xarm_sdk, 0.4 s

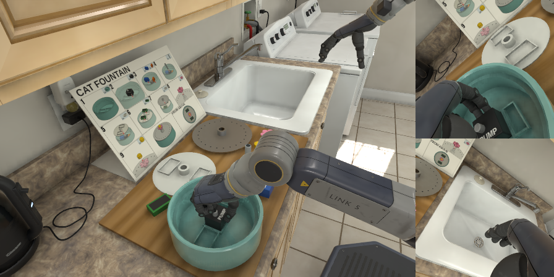R 405 -48 1145, 0 0 -100, 100 0 0, 96, tips 15 -12 123, 21 106 124, 4 106 125, -13 107 122, -28 104 102. L 446 534 970, 0 3 -100, -98 -19 -1, 35, tips 15 -23 124, 24 -72 125, 6 -72 125, -10 -43 56, -22 -42 51. Base. Camera 198 817 1441, 55 -60 -58, -77 -64 -6
right.set_servo_cartesian([404.5, -47.8, 1145.2, 179.9, 0.0, 90.0])
right.set_gripper_position(850)
right.move_thumb(14.9, -12.0, 123.1)
right.move_index(21.1, 105.7, 124.2)
right.move_middle(3.9, 106.3, 125.3)
right.move_ring(-12.5, 106.7, 121.6)
right.move_little(-28.2, 104.4, 102.2)
left.set_servo_cartesian([446.0, 533.5, 970.1, -179.7, 1.7, -79.1])
left.set_gripper_position(307)
left.move_thumb(15.1, -22.6, 124.1)
left.move_index(23.7, -72.4, 125.3)
left.move_middle(5.8, -72.3, 125.4)
left.move_ring(-9.9, -43.4, 55.5)
left.move_little(-22.0, -42.0, 50.9)
base.move(0.0, 0.0, 0.0)

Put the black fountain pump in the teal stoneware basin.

right.set_servo_cartesian([404.4, -47.8, 1145.3, 179.9, 0.0, 90.0])
left.set_servo_cartesian([445.2, 533.6, 964.5, -179.7, 1.7, -79.1])
left.set_gripper_position(252)
left.move_thumb(15.0, -23.6, 124.1)
left.move_index(23.7, -72.4, 126.3)
left.move_middle(5.8, -71.3, 125.4)
left.move_ring(-10.0, -43.7, 55.3)
left.move_little(-21.6, -42.0, 50.9)
base.move(-0.1, 0.0, 0.0)
